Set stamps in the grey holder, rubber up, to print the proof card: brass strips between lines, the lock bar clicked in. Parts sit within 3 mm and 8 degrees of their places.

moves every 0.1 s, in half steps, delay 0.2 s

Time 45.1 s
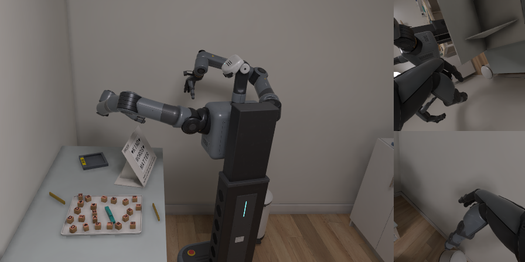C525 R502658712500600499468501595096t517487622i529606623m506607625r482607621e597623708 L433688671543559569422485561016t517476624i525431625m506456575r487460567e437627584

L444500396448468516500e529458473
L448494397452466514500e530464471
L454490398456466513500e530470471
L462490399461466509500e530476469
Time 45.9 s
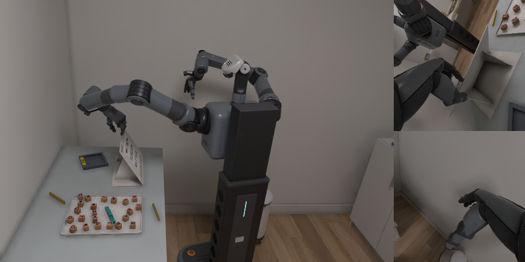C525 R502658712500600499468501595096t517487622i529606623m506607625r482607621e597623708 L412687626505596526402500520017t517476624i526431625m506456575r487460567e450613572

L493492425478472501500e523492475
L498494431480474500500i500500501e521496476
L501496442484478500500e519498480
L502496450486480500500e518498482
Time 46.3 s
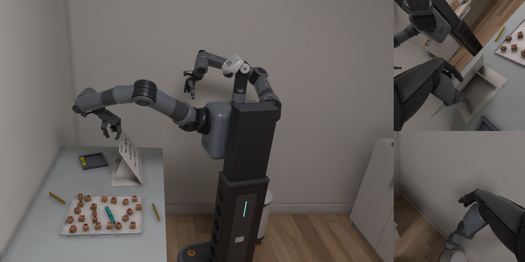C525 R502658712500600499468501595096t517487622i529606623m506607625r482607621e597623708 L410685609500599510400500499017t517477624i526431624m506456575r487460567e456611566

L503496458488484499500e514498486
L504498466492488499500e509500489
L503500476494490499500e507500493
L502500486496494500500e505502495
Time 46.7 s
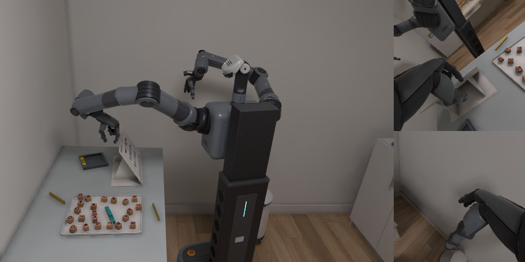C525 R502658712500600499468501595096t517487622i529606623m506607625r482607621e597623708 L411685599500600502401500486017t517477624i526431625m506456575r487460567e459611563

L501500492
L500500498
hold
hold
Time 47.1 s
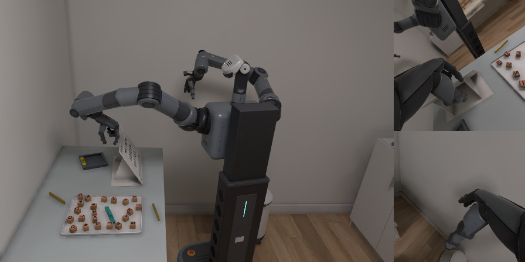C525 R502658712500600499468501595096t517487622i529606623m506607625r482607621e597623708 L411685597500600500401500484017t517477624i526431625m506456575r487460567e460611562

hold
L496508487
L488520468
L475538440
L464554417
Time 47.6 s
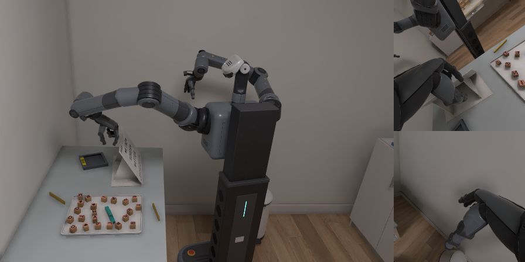C525 R502658713500600499468501595096t517487622i529606623m506607625r482607621e597623708 L410687594500600500401500484017t517477624i526431625m506456575r487460567e459611562

L460564402
L458568396498500500500
L457568394
L456570396
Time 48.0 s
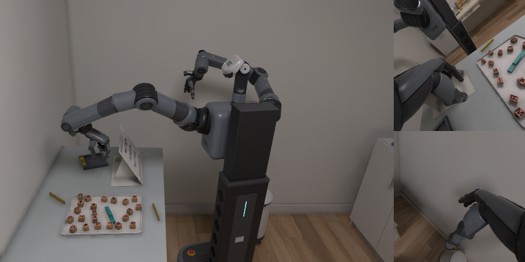C525 R502658712500600499468501595096t517487622i529606623m506607625r482607621e597623708 L402700574501600500401501483017t517477624i526431625m506456575r487460567e453616565

L458576400500500500500
L461578409500500502500
L468568432
L479550455
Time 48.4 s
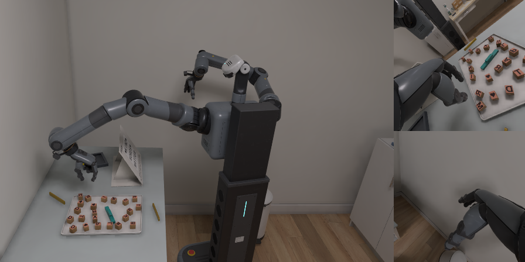C525 R502658712500600499468501595096t517487622i529606623m506607625r482607621e597623708 L393716553501600501401501483017t517477624i526431625m506456575r487460567e441629573

L491526477
L499508492
hold
hold
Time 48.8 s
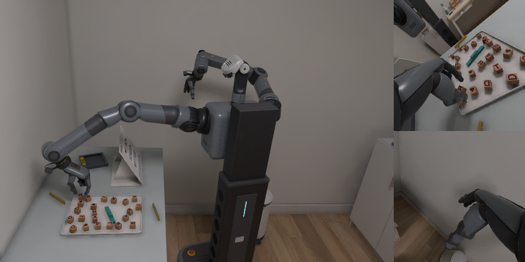C525 R502658712500600499468501595096t517487622i529606623m506607625r482607621e597623708 L390722547500600500401500483017t517477624i526431625m506456575r487460567e436637578

L500508496
L501516494500502500500
L501526490
L499534488500504500500
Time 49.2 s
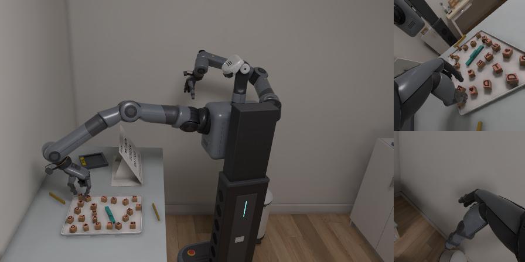C525 R502658712500600499468501595096t517487622i529606623m506607625r482607621e597623708 L390724547500600500401500484017t517477624i526431625m506456575r487460567e436638579

L501536490e494530499
L500532496t500496500i499504500e501522494
L500522498t500494500i499506500
L500514500i499506500
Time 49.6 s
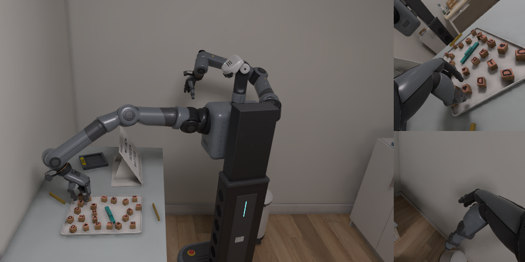C525 R502659712500600499468501595096t517487622i529606623m506607625r482607621e597623708 L390732545500600500401500486014t517475624i525433625m506456575r487460567e435644579

Lt500495500i499506500
Lt500499499i500503499
Lt501495499i500506498m500500499r500500499
Lt501491497i499509496m500500497r500500497
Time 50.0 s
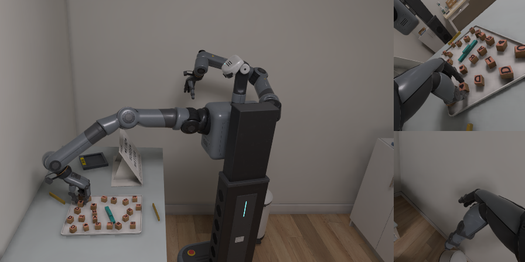C525 R502658712500600499468501595096t517487622i529606623m506607625r482607621e597623708 L390733545500600500401500486009t516472624i525437626m506456575r487460567e434646579

Lt501489497i499510496
Li499510497m500500497r500500497
Lm500500497r500500497
L502490500t503490498m500500497r500500497
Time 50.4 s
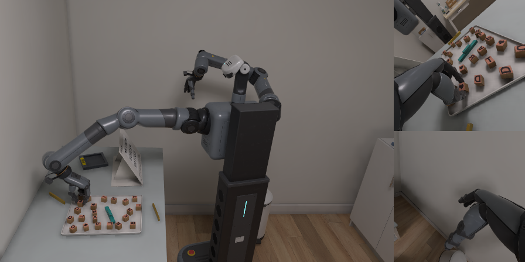C525 R502658712500600499468501595096t517487622i529606623m506607625r482607621e597623708 L390733545500600500401500486007t515470623i525438625m506456572r487460563e434646579

L502476500m500500497r500500497
L500454502500502500500
L497438510500508500500m500500497r500499497
L494442535500526500500
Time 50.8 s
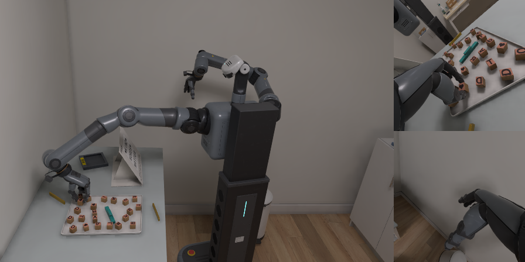C525 R502658712500600499468501595096t517487622i529606623m506607625r482607621e597623708 L390728545500600500401500486007t516471623i525438625m506456568r487460560e435641578

L490456565500548498500
L482472598500572498500m500500497r500499498
L473484620500588500500e509466507
L469490633498598500500
